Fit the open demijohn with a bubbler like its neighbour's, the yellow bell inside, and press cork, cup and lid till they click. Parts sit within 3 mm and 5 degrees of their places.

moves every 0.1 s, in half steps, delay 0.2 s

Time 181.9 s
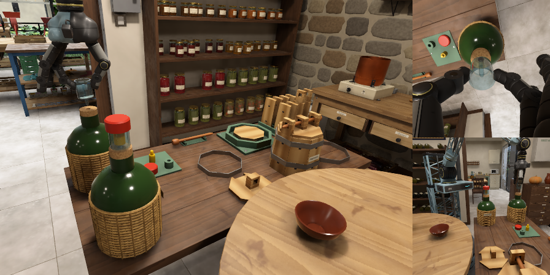C526 R417551428500600500402500479033t500472675i530595676m500528677r470595676e455430332

R506526502
R502528501e514514515
R498526499
R500524500
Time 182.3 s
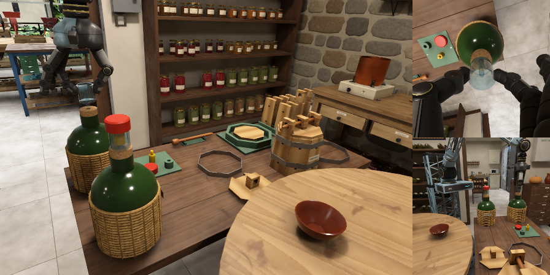C526 R417555428496600499402496479033t500472675i530595676m500528677r470595676e457432333

R501524498
R500524500
R501524498
R500530500
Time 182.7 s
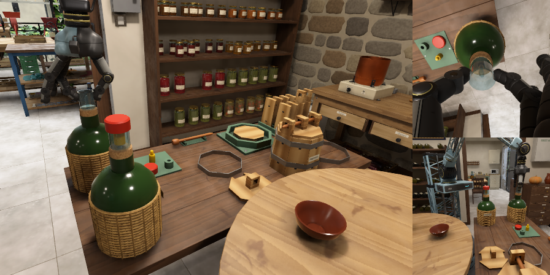C526 R417559428496600499402496479033t500472675i530595676m500528677r470595676e458434335

R500534500
R501532498497500500500
R500522500
R500512500
